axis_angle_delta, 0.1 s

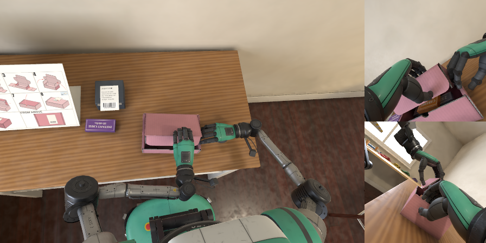R 407 -139 73, 3 73 -68, -1 68 73, 21, tips 15 29 124, 21 65 125, 4 65 125, -12 65 121, -28 67 109. L 414 -54 140, 64 -11 -76, -75 12 -65, 51, tips 13 -15 124, 21 -82 126, 4 -80 126, -12 -79 122, -28 -80 109. Base. Camera 187 126 1105, 29 -18 -94, -18 -98 13

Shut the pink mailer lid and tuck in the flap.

right position: -0.3 -0.1 -1.9; rotation: -0.91 0.42 0.06 2.3; gripper: 0.6; thumb: 0.0 0.0 0.0; index: -0.1 -1.9 -0.7; middle: 0.0 -0.9 -0.1; ring: 0.0 0.0 0.0; little: 0.0 0.0 0.0
left position: 0.1 -0.2 -1.0; rotation: -0.44 -0.86 -0.25 0.8; gripper: 4.7; thumb: 0.2 -0.2 0.0; index: 0.0 0.0 0.0; middle: 0.0 0.1 0.0; ring: 0.0 0.1 0.0; little: 0.0 0.3 0.0
base: 0.0 0.0 0.0
